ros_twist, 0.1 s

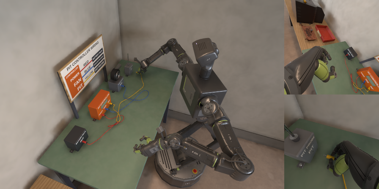R 342 -626 843, 46 -11 -88, -53 -83 -18, 1, tips 19 34 106, 19 56 108, 7 45 62, -10 43 56, -22 42 50. L 476 280 1081, 46 -75 -48, -74 -62 25, 12, tips 17 -28 106, 17 -66 108, 6 -44 74, -10 -40 66, -22 -39 59. Base. Camera 543 795 1963, -12 -70 -70, -99 16 1

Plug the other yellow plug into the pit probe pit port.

right_twist: {linear: {x: 0.049, y: -0.030, z: 0.011}, angular: {x: -0.06, y: -0.08, z: 0.09}}
right_gripper: {position: 0.000}
right_thumb: {thumb_x: 0.000, thumb_y: 0.000, thumb_z: 0.000}
right_index: {index_x: 0.000, index_y: 0.000, index_z: 0.000}
right_middle: {middle_x: 0.000, middle_y: 0.000, middle_z: 0.000}
right_ring: {ring_x: 0.000, ring_y: 0.000, ring_z: 0.000}
right_little: {little_x: 0.000, little_y: 0.000, little_z: 0.000}
left_twist: {linear: {x: 0.000, y: 0.000, z: 0.000}, angular: {x: 0.00, y: 0.00, z: 0.00}}
left_gripper: {position: 0.012}
left_thumb: {thumb_x: 0.000, thumb_y: 0.000, thumb_z: 0.000}
left_index: {index_x: 0.000, index_y: 0.000, index_z: 0.000}
left_middle: {middle_x: 0.000, middle_y: 0.000, middle_z: 0.000}
left_ring: {ring_x: 0.000, ring_y: 0.000, ring_z: 0.000}
left_little: {little_x: 0.000, little_y: 0.000, little_z: 0.000}
cmd_vel: {linear: {x: 0.000, y: 0.000}, angular: {z: 0.00}}
